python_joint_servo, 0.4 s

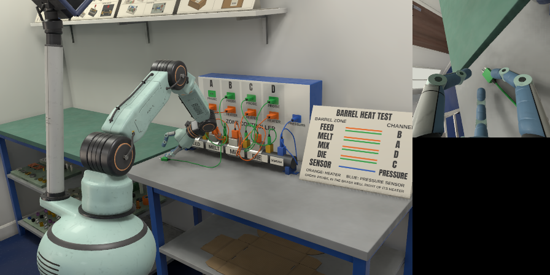R joints -12 47 82 -120 -64 -133, 486 323 851, -22 78 -59, 17 -57 -81, 42, tips 0 -29 147, 25 14 146, -25 14 146. Torso joints 215. Base. Camera -675 -977 1443, 70 65 -30, 66 -75 -7
arm.servo_j([-0.218, 0.817, 1.426, -2.091, -1.125, -2.323])
arm.gripper.move(0.042)
arm.move_thumb(0.000, -0.029, 0.147)
arm.move_index(0.025, 0.014, 0.146)
arm.move_middle(-0.025, 0.014, 0.146)
torso.move(0.215)
base.move(0.000, 0.000, 0.000)

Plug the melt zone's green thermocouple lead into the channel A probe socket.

arm.servo_j([-0.235, 0.845, 1.417, -2.084, -1.100, -2.328])
arm.move_thumb(0.000, -0.029, 0.146)
arm.move_index(0.025, 0.015, 0.146)
arm.move_middle(-0.024, 0.014, 0.147)
